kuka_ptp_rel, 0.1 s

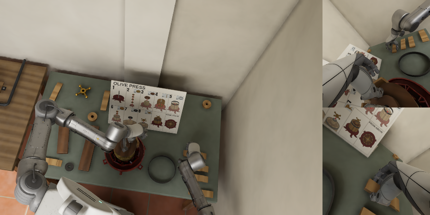R joints 20 56 -41 104 34 -51 37, 618 -356 18, 0 0 -100, 98 21 -1, 29, tips 15 28 134, 25 73 135, 7 74 135, -11 45 61. L joints 67 37 -76 125 37 -71 64, 532 -58 199, 2 -1 -100, -74 68 -2, 44, tips 14 -20 134, 25 -80 136, 7 -80 135, -11 -43 71. Torso joints 761. Base. Camera -9 -191 1769, 44 4 -90, 32 -94 11

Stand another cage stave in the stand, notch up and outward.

R: PTP_REL {A1 0.24, A2 1.11, A3 0.62, A4 1.71, A5 0.83, A6 -0.85, A7 0.21}
R: GRIP(14.2)
R: SET_ring({ring_x 0.0, ring_y 1.1, ring_z -0.5})
L: PTP_REL {A1 0.58, A2 0.18, A3 0.49, A4 0.40, A5 0.84, A6 -0.42, A7 0.06}
L: GRIP(43.6)
